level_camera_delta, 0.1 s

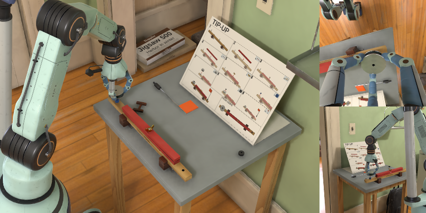R -155 1176 1340, 0 100 0, 16 0 99, 44, tips 0 -29 147, 27 16 146, -25 15 146. Base. Camera 1274, 0 68 73, 100 0 0

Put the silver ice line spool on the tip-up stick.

R500504500500500500485t500503499i496497499m504498499
